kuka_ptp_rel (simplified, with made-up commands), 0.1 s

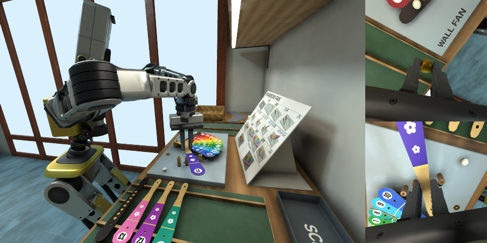R joints 115 48 -113 105 -74 83 -44, 433 -213 931, 0 0 -100, -99 -12 0, 15. L joints 123 36 -126 92 116 -75 131, 482 198 938, 0 0 -100, -100 6 0, 20. Torso joints 332. Base. Camera 389 -778 1186, 6 96 -27, 100 -7 -4

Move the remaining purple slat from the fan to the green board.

R: PTP_REL {A1 0.27, A2 3.46, A3 -0.36, A4 -0.81, A5 -0.91, A6 0.75, A7 -0.03}
R: GRIP(0.3)
L: GRIP(0.4)
